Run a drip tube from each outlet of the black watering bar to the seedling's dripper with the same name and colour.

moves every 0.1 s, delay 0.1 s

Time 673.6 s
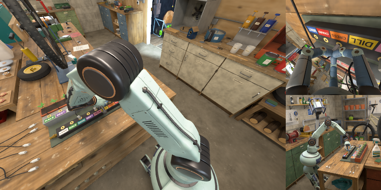C551 R439637351523577559404527502001t500491633i504503630m491506633e485529293

R500514500
R500515501
R500516501
R501518502
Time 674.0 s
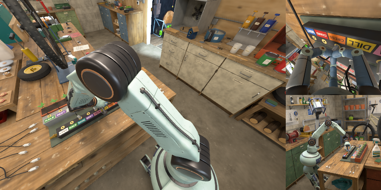C551 R439638351523577560404527502001t500490632i503503630m490506633e484530294

R501518502
R501516502
R501509502
R501501502
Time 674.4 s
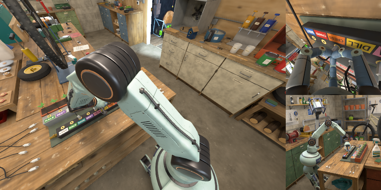C551 R439638351523577559404527502001t500490632i502502629m489505633e484530294

R501497502
R501495502
R501496502
R500497501
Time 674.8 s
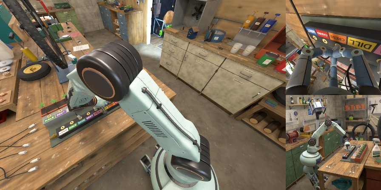C551 R439637351523577559404528502000t500491633i504503631m491506634e485529293

hold
hold
hold
R500501500
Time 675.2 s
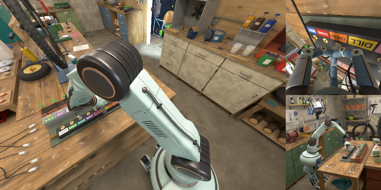C551 R439637351523577559404528502000t500491633i504503631m492506634e485529293

R500503500t500511492i490493491m514490488
Rt500510493i492494493m512492490
Rt500511493i491494492m514491489
Rt500512491i489493490m515490487
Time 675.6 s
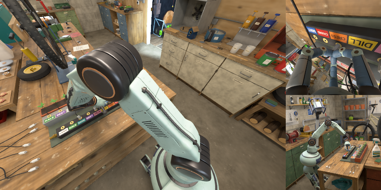C551 R439637351523577559404527502000t500491633i504503631m492506634e485529293

Rt500513491i488492489m516489486
hold
hold
Ri489492489m516490486
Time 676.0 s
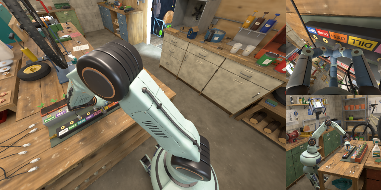C551 R439637351523577559404527502000t500491633i504503631m492506634e485529293

R500502500t500506494i495496494m509493491
R500501500t500495498i506503499m498500496
R500499499t500489500i513507502m491504499
R498491495t500488500i513507502m490505500
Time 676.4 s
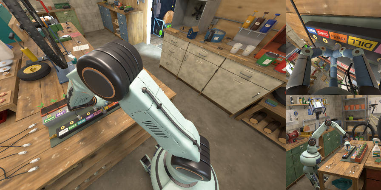C551 R439637351523577559404528502003t500489632i506504630m491506631e485529293

R495482489m492504502
R493475484t500497500
R491469482
R494462485498501500500
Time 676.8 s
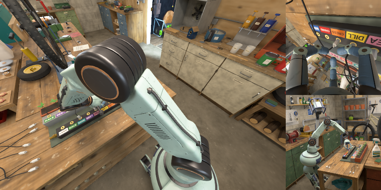C551 R437628346523577559404527502025t500479632i517510632m482510633e487526290

R502460491496502499500
R523472502492505494500
R542487512488509489500
R551496518486511488500
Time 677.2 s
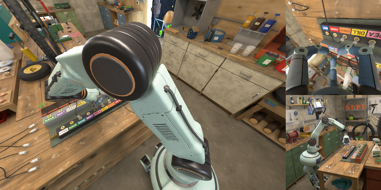C551 R443614344530581551406533504025t500479632i517510632m482510633e494521288

R553499519484512488500
R553500518483513490500
R552503518482513491500
R546511516480513492500
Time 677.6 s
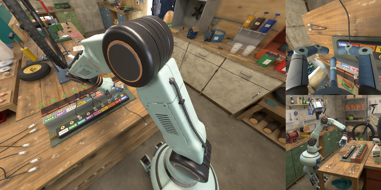C551 R469614352552583519415551510025t500479632i517510632m482510633e500521298

R536518514480511493500
R521520509485507494500
R507516503492503496500
R501509500
